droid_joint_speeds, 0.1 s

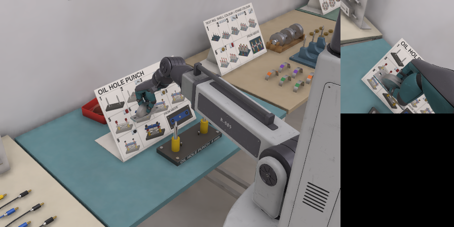R joints 17 92 50 14 -58 -24, 668 -128 1040, 1 0 -100, 100 6 1, 13, tips 18 32 122, 22 61 123, 5 58 124, -13 55 119, -28 58 108. Torso joints 717. Base. Camera -184 758 1858, 53 -63 -57, -77 -64 0

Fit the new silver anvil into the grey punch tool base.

[0.00, 0.00, 0.000, 0.00, 0.00, 0.00, 1.00, 0.000, 0.000, 0.000, 0.000, 0.000, 0.000, 0.000, 0.000, 0.000, 0.000, 0.000, 0.000, 0.000, 0.000, 0.000, 0.000, -0.127, -0.202, 0.00]
